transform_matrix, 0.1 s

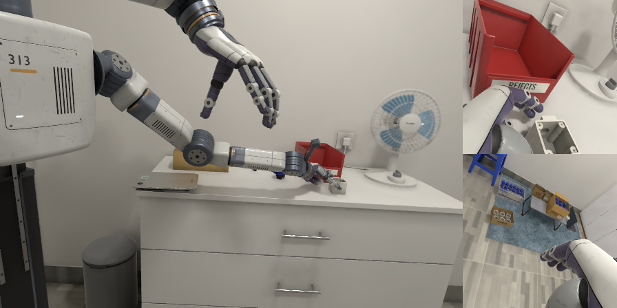R 518 55 322, 0 0 -100, 100 0 0, 96, tips 15 -12 123, 21 106 124, 4 106 125, -13 107 122, -28 104 102. L 682 698 39, 83 26 -50, 30 -95 0, 79, tips 15 0 124, 23 -94 125, 7 -94 125, -10 -40 66, -22 -39 60. Camera 686 -388 371, -35 90 -24, 92 38 6
right matrix: 0.000 1.000 0.000 0.518 1.000 0.000 -0.001 0.055 -0.001 0.000 -1.000 0.322; gripper: 0.096; thumb: 0.015 -0.012 0.123; index: 0.021 0.106 0.124; middle: 0.004 0.106 0.125; ring: -0.013 0.107 0.122; little: -0.028 0.104 0.102
left matrix: 0.476 0.303 0.826 0.682 0.151 -0.953 0.262 0.698 0.866 0.000 -0.500 0.039; gripper: 0.079; thumb: 0.015 0.000 0.124; index: 0.023 -0.094 0.125; middle: 0.007 -0.094 0.125; ring: -0.010 -0.040 0.066; little: -0.022 -0.039 0.060

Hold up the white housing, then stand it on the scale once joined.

right matrix: 0.000 1.000 -0.001 0.518 1.000 0.000 0.000 0.054 0.000 -0.001 -1.000 0.322
left matrix: 0.477 0.303 0.825 0.689 0.152 -0.953 0.262 0.701 0.866 0.001 -0.500 0.033; gripper: 0.068; thumb: 0.015 -0.006 0.124; index: 0.023 -0.089 0.125; middle: 0.007 -0.089 0.125; little: -0.021 -0.039 0.059
